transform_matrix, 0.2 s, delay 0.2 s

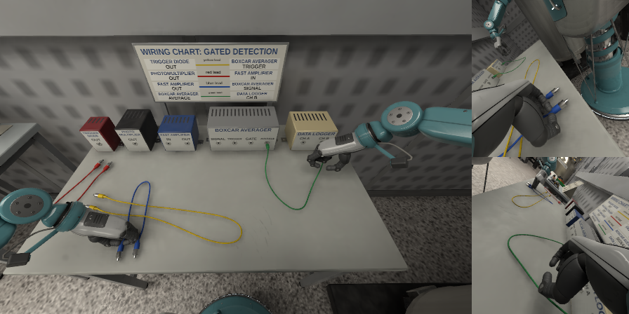R 504 -265 74, 0 0 -100, 27 96 0, 7, tips 18 32 107, 18 63 108, 6 44 74. L 311 300 -5, -10 -1 -99, -15 99 0, 0, tips 17 -36 106, 19 -55 108, 6 -43 74. Base. Head 0 49. Camera 171 0 515, 65 0 -76, 0 -100 0
right matrix: -0.964 0.266 0.001 0.504 0.266 0.964 0.000 -0.265 -0.001 0.001 -1.000 0.074; gripper: 0.007; thumb: 0.018 0.032 0.107; index: 0.018 0.063 0.108; middle: 0.006 0.044 0.074
left matrix: -0.984 -0.149 -0.101 0.311 -0.148 0.989 -0.015 0.300 0.102 0.000 -0.995 -0.005; gripper: 0.000; thumb: 0.017 -0.036 0.106; index: 0.019 -0.055 0.108; middle: 0.006 -0.043 0.074
base: 0.000 0.000 0.000
head: 0.000 0.860

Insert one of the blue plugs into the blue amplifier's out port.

right matrix: -0.964 0.267 0.001 0.505 0.267 0.964 0.000 -0.265 -0.001 0.000 -1.000 0.074; index: 0.017 0.063 0.108; middle: 0.006 0.044 0.075
left matrix: -0.984 -0.148 -0.103 0.311 -0.147 0.989 -0.014 0.300 0.103 0.002 -0.995 0.011; thumb: 0.018 -0.044 0.102; index: 0.020 -0.047 0.104; middle: 0.006 -0.044 0.069
